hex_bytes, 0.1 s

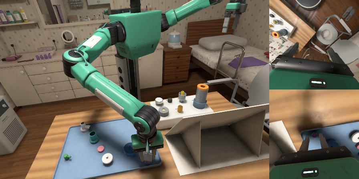R 12 534 335, 0 100 1, -99 0 -15, 36. L 506 165 824, 0 100 0, 78 0 62, 110. Base. Camera 579, -4 53 85, 100 8 0

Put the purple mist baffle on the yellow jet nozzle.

7F17FA85C800800800AB2800800800800800800000800800800
